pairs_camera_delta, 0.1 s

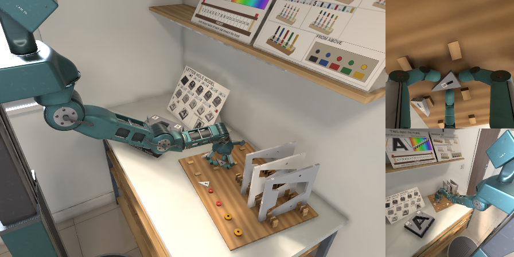R 138 172 1316, 0 84 55, -40 50 -77, 40, tips 0 -29 136, 24 14 136, -24 14 136. Base. Camera 1713, 1 -83 -55

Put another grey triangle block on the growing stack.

position x=+0 y=+2 z=+1 rotation rx=-0.1 ry=-0.1 rz=+0.0 grip=-6 thumb thumb_x=+0 thumb_y=+5 thumb_z=+0 index index_x=-3 index_y=-2 index_z=+0 middle middle_x=+3 middle_y=-1 middle_z=+0 | base forward=+0 left=+0 turn_left=+0.0
